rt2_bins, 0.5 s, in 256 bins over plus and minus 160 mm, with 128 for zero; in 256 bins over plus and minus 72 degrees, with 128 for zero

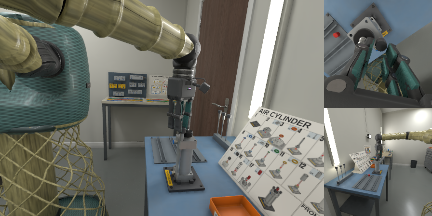R 604 -412 220, 0 0 -100, -82 -57 0, 26. Base. Camera 471 -862 376, 16 96 -22, 99 -15 6

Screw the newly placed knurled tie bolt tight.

0 122 120 128 128 128 194 196 128 128 128
